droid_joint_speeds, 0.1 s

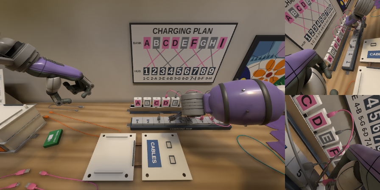R joints 136 44 -119 113 39 -84 72, 580 -252 80, 10 -52 -85, 99 -3 13, 0, tips 15 37 125, 16 55 126, 6 45 63, -10 43 55. L joints 129 70 -69 118 102 -76 5, 459 204 252, 0 0 -100, -70 72 0, 15, tips 17 -26 107, 17 -68 108, 6 -44 74, -10 -40 66. Torso joints 340. Base. Head 0 33. Camera 200 0 441, 84 0 -54, 0 -100 0

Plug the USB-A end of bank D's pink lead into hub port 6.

[-0.03, -0.01, 0.00, -0.01, -0.02, 0.00, 0.02, 1.00, 0.000, 0.000, 0.000, 0.000, 0.000, 0.000, 0.000, 0.000, 0.000, 0.000, 0.000, 0.000, 0.00, 0.00, 0.00, 0.00, 0.00, 0.00, 0.00, 0.85, 0.000, 0.000, 0.000, 0.000, 0.000, 0.000, 0.000, 0.000, 0.000, 0.000, 0.000, 0.000, 0.000, 0.000, 0.000, 0.00, 0.00, 0.00]
